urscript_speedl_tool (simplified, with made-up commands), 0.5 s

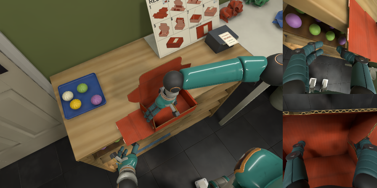R 55 705 297, -12 99 -3, -86 -12 -49, 126, tips 0 -75 145, 12 75 146, -12 74 147. L -100 784 154, -9 68 73, 73 -45 51, 34, tips 0 26 145, 12 -25 147, -12 -25 147. Base. Camera 1531, -4 88 48, 100 5 0

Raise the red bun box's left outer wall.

right: speedl(in_tool([0.000, 0.000, 0.000, 0.00, 0.00, 0.00]), a=5)
right: rq_move(18)
right: set_thumb([0.000, 0.000, 0.000])
right: set_index([0.000, -0.002, -0.001])
right: set_middle([0.000, 0.000, 0.000])
left: speedl(in_tool([0.039, 0.011, -0.038, -0.12, -0.08, -0.03]), a=5)
left: rq_move(182)
left: set_thumb([0.000, 0.000, 0.000])
left: set_index([0.000, 0.000, 0.000])
left: set_middle([0.000, 0.000, 0.000])
set_base([0.000, 0.000, 0.000])
